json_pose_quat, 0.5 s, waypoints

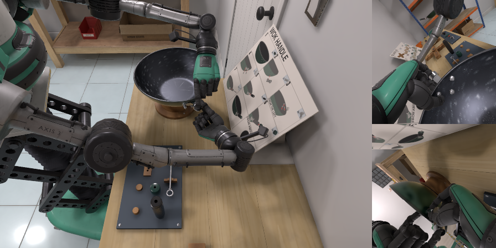R 528 -147 133, -25 87 43, 1 45 -90, 0, tips 13 36 125, 17 56 125, 7 45 70, -10 42 62, -21 40 56. L 518 -148 154, -10 -26 -96, 34 90 -28, 31, tips 17 -15 124, 16 -78 125, 6 -45 63, -10 -43 56, -22 -42 51. Base. Camera 341 -604 646, 17 60 -78, 96 -29 -1
{"right": {"position": [0.528, -0.147, 0.133], "rotation": [0.843, -0.523, -0.112, 0.061], "gripper": 0.000, "thumb": [0.013, 0.036, 0.125], "index": [0.017, 0.056, 0.125], "middle": [0.007, 0.045, 0.070], "ring": [-0.010, 0.042, 0.062], "little": [-0.021, 0.040, 0.056]}, "left": {"position": [0.518, -0.148, 0.154], "rotation": [0.028, -0.179, -0.973, 0.139], "gripper": 0.031, "thumb": [0.017, -0.015, 0.124], "index": [0.016, -0.078, 0.125], "middle": [0.006, -0.045, 0.063], "ring": [-0.010, -0.043, 0.056], "little": [-0.022, -0.042, 0.051]}, "base": [0.000, 0.000, 0.000]}

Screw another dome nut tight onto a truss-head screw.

{"right": {"position": [0.529, -0.148, 0.133], "gripper": 0.004, "thumb": [0.006, 0.035, 0.125], "index": [0.024, 0.058, 0.126], "middle": [0.007, 0.045, 0.069]}, "left": {"position": [0.518, -0.149, 0.153], "rotation": [0.027, -0.181, -0.973, 0.140], "gripper": 0.017, "thumb": [0.016, -0.035, 0.120], "index": [0.017, -0.065, 0.124], "middle": [0.006, -0.044, 0.064], "ring": [-0.010, -0.044, 0.056], "little": [-0.021, -0.042, 0.051]}}
